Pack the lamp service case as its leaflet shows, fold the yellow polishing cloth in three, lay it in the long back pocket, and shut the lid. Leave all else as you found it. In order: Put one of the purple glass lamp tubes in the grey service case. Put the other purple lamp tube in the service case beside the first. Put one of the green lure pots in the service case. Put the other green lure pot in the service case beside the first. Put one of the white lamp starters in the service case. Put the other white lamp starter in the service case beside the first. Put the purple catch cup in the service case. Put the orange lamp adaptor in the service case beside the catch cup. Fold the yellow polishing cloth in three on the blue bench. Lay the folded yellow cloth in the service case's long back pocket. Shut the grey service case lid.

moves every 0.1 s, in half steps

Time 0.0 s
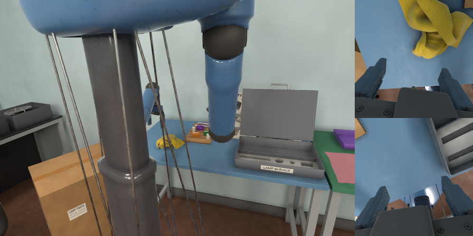C521 R553626514500600500582500442094e540590438 L464633559500600500581500442094e450597483

hold
R500506500 L500506500
R500520500e500518500 L500520500e500518500
R500534500e500536500 L500534498e500536500
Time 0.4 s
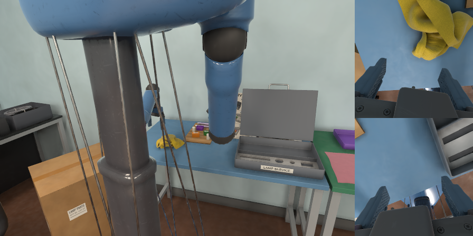C521 R553629514500600500582500442094e540592438 L464636559500600500581500442094e450598483

R500540500e500544500 L500540500e500544500
R500536500e500542500 L500536500e500542502
R500526500e500532500 L500526500e500532502
hold
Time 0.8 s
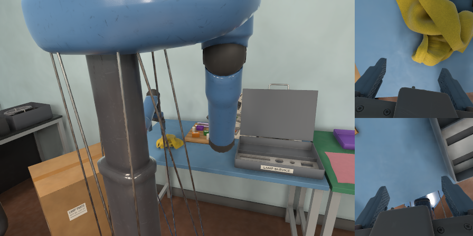C521 R553636514500600500582500442094e540601438 L464643559500600500581500442094e450607483

hold
R500500498
L500502498
hold
